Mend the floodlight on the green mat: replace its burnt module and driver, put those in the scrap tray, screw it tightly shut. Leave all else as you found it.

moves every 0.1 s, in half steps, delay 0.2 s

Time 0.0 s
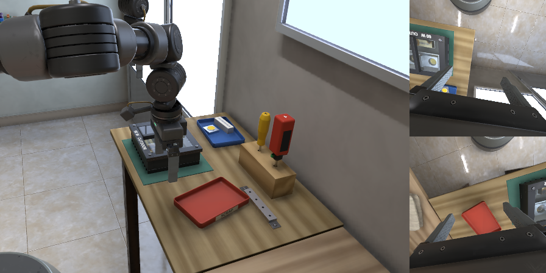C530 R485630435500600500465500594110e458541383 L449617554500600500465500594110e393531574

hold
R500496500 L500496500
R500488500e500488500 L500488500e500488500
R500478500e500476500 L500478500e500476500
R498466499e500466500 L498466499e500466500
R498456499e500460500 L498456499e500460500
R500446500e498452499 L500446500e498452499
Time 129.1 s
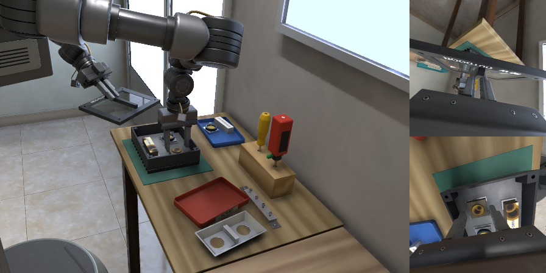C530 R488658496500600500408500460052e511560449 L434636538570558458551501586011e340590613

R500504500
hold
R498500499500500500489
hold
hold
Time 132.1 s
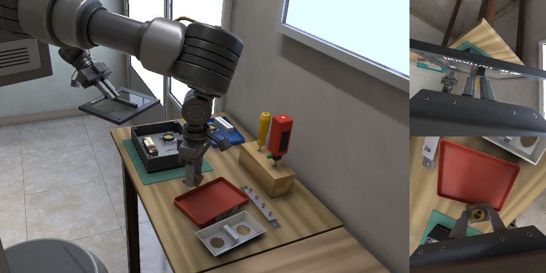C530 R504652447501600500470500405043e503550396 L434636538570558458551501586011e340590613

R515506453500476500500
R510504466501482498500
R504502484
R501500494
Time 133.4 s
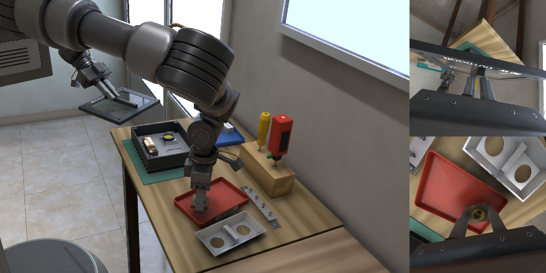C530 R508662437500600499490499401043e500551391 L434636538570558458551501586011e341590613

R498508499
hold
hold
hold
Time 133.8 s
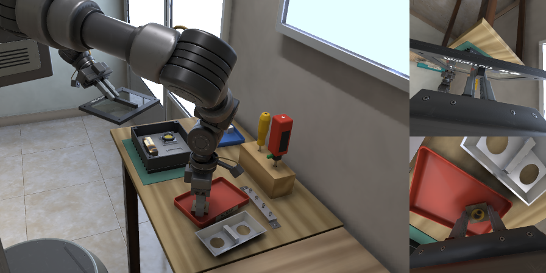C530 R508664437500600500489500401043e501552393 L434636538570558458551500586011e341590613

R500500500500500500509
hold
hold
hold
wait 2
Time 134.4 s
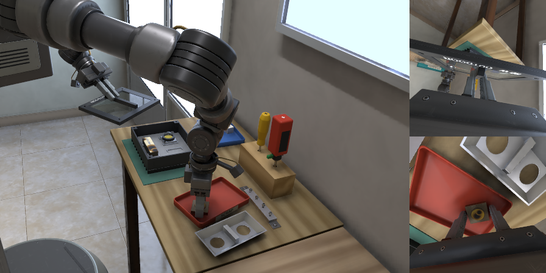C530 R508664437500600499489500401052e501552393 L434636538570558458551500586011e341590613

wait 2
R500486500
R500474500
R500466500
R497466501
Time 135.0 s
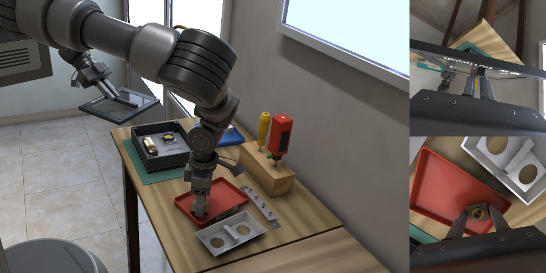C530 R508661437500600500489500401052e500551391 L434636538570558458551501586011e341590613

R499464502
R500466504
R503470527500494500500
R504476555500488500500
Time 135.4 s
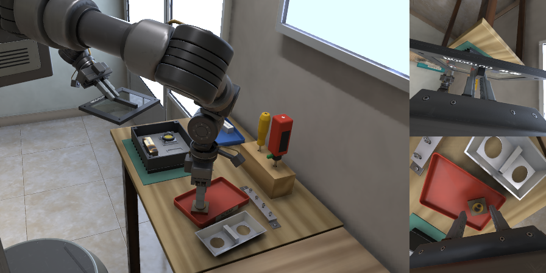C530 R508654437500600500489500401052e499549389 L434636538570558458551500586011e341590613

R506486584500484500500
R508494601500482500500
R508498608499480502500
R506498607499480502500e536500603
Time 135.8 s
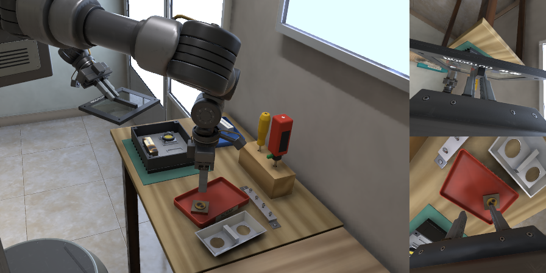C530 R509651452500600500500500400052e505549401 L434636538570558458551500586011e341590613

R506496607500480500500e530498606
R507496605501480498500e522498607
R509496606501480498500
R509496606500480500500
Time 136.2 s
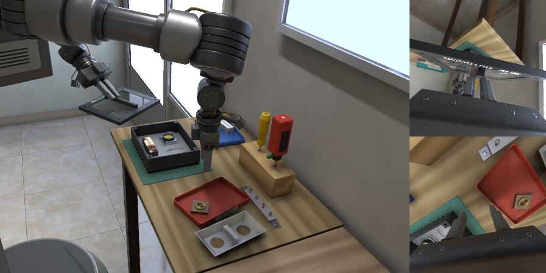C530 R511651474500600499514499401052e511549423 L434636538570558458551500586011e341590613

R509498606500480500500
R508498608500480500500
R507498605500480500500
R507496605500480500500
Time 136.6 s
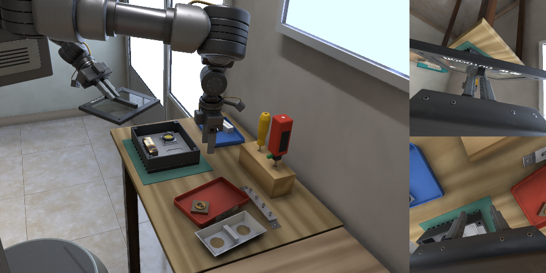C530 R513650496500600499528499404052e513550444 L434636538570558458551501586011e340590613

R506496607503480499500
R506496607503478499500
R507498605500480500500
R508498603500480500500
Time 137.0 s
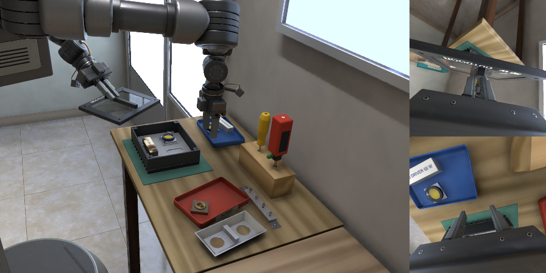C530 R514650520499600500543500410052e509551465 L434636538570558458551500586011e340590613

R508504596501482498500
R507512582501484498500
R505520556501490498500
R503524531501494498500
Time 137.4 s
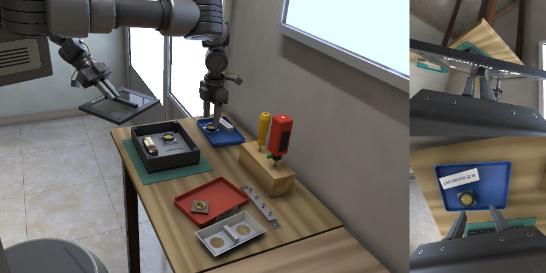C530 R516651539499600499554500416052e500553486 L434636538570558458551501586011e340590613

R502518513
hold
hold
R499498497500500500500
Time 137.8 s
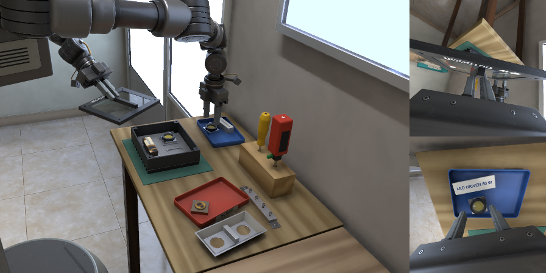C530 R516654542500600500555500417052e495556492 L434636538570558458551500586011e340590613

hold
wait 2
R501516498
R501530498
R499540497
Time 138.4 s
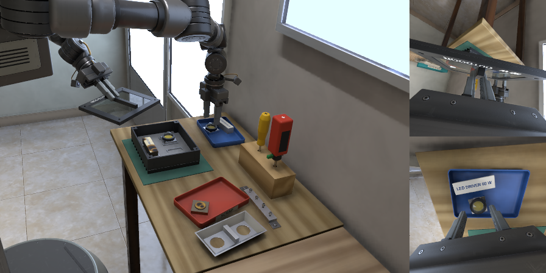C530 R516655542500600500555500417052e495557492 L434636538570558458551500586011e340590613

R501536498
R500530500
R500520500
R500510500503502499500
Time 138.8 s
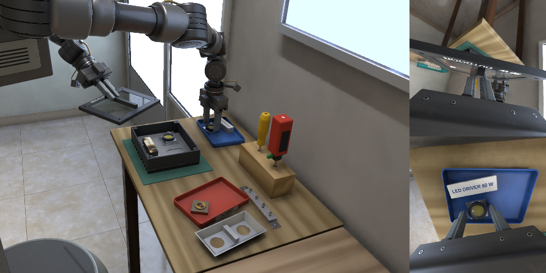C530 R516662541500600499555500417052e493562493 L434636538570558458551501586011e340590613

hold
R501500498500500500500
R500500500500500500488
R500500500500500500500
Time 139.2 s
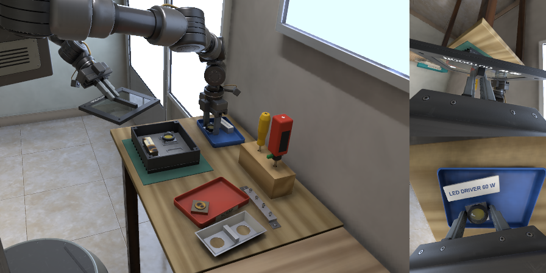C530 R516664541500600500555500416052e493563493 L434636538570558458551500586011e340590613

hold
hold
R498498499
hold
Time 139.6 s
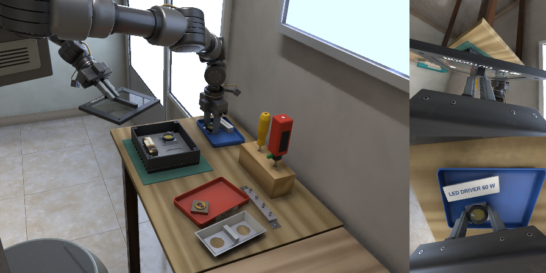C530 R517664541500600500555500416043e493564493 L434636538570558458551500586011e340590613

hold
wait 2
R500488500
R500474500
R500466500
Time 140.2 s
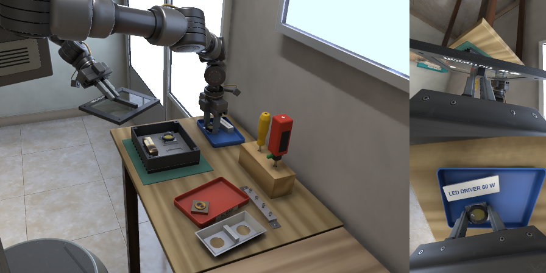C530 R516664541500600500555500416043e493563493 L434636538570558458551501586011e340590613

R500464500
R500464500
R497466496500498500500
R492470486500488500500
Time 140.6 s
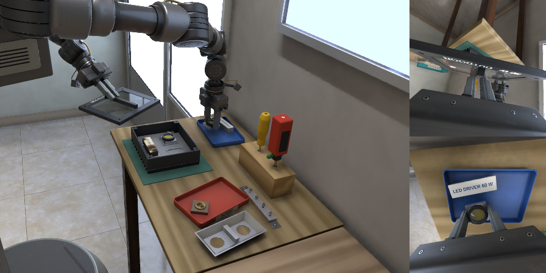C530 R517657541500600500555500417043e496558491 L434636538570558458551500586011e340590613

R484476475500478500500e525464468
R478482462500468500500e530466459
R473488457499464502500
R473492455499462502500
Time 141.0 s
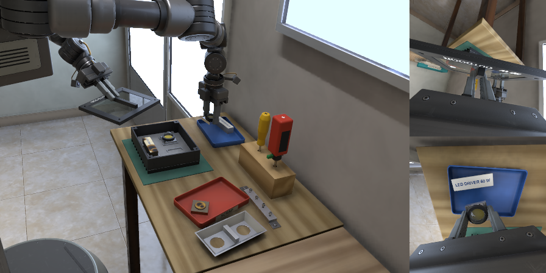C530 R514652538500600500564500423043e500552485 L434636538570558458551501586011e340590613

R472494457500460500500
R470494456500460500500
R471494454500460500500
R473494455499460502500
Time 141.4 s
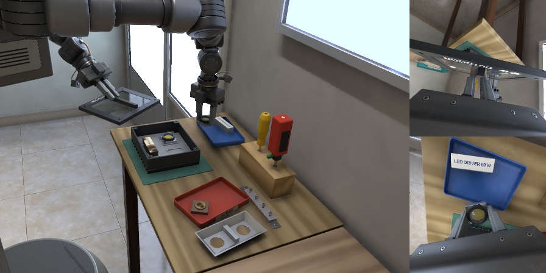C530 R509650529500600500582500443043e505548476 L434636538570558458551501586011e340590613

R473494455499460502500
R472494457500462500500
R473494455500462500500
R472492457500460500500
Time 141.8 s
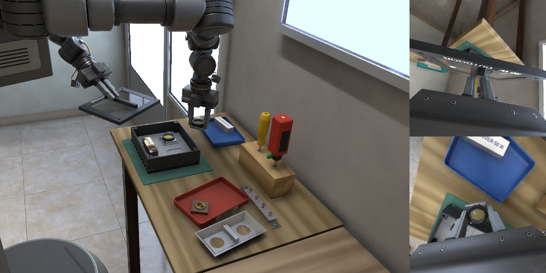C530 R502649519500600500596500472043e508545469 L434636538570558458551501586011e340590613

R473494455499460502500
R471494454499462502500
R470494456500462500500
R472494457500460500500e509504464
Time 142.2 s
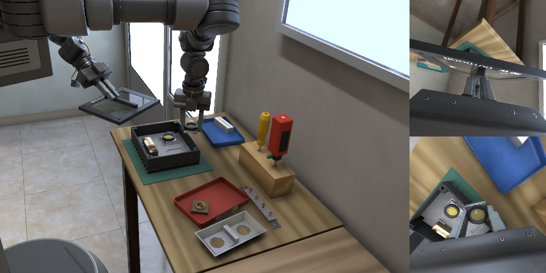C530 R498648511500600500600500496043e510542462 L434636538570558458551501586011e340590613

R472494457500460500500
R473496457499464502500
R477498464500468500500
R482504471500476500500
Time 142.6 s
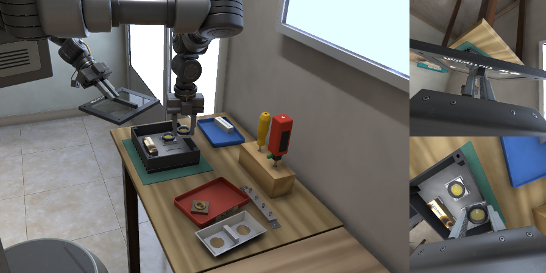C530 R492647502500600500597500524043e512542455 L434636538570558458551501586011e341590613

R488508480500484500500
R494508490499492502500
hold
R500500500500500500500
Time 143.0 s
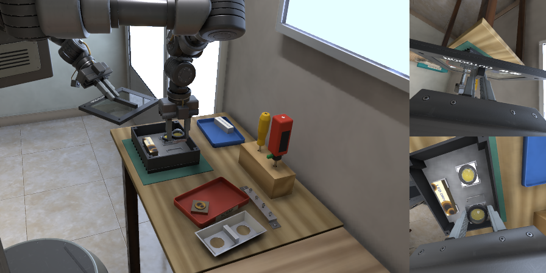C530 R489648497500600500592500539043e512543452 L434636538570558458551500586011e341590613

hold
hold
R498518499
R500540500
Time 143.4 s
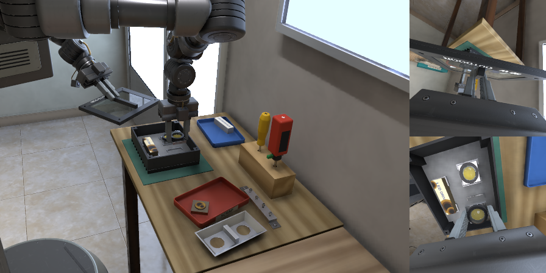C530 R489648496499600500592501539043e512543452 L434636538570558458551500586011e341590613

R500550500
R499544502
R498526499
hold
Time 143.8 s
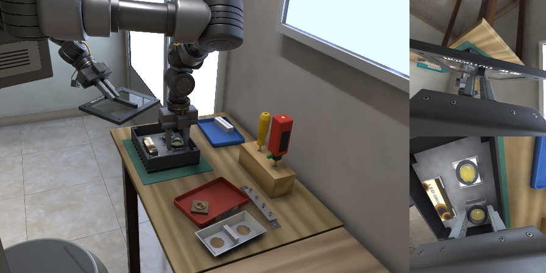C530 R489658497499600500592501539043e511550454 L434636538570558458551501586011e341590613

hold
hold
hold
hold
hold
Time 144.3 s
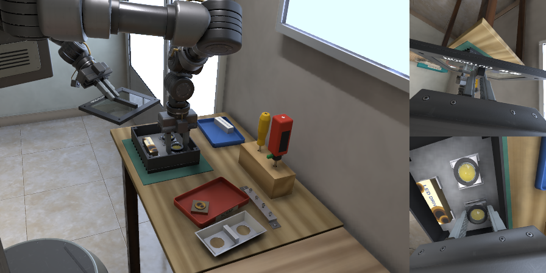C530 R488658497499600500592501539043e511551454 L434636538570558458551501586011e341590613

hold
R500502500
R500506500
R500510500
R500508500
R498506499
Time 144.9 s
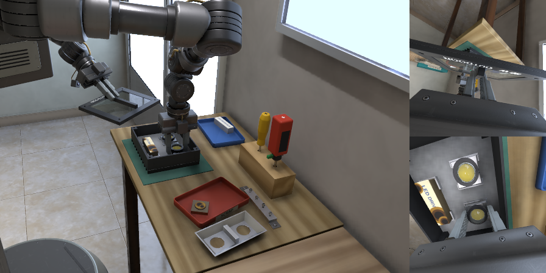C530 R489660497499600500592501539043e511552454 L434636538570558458551501586011e341590613

hold
hold
hold
hold
R500500500500500500509
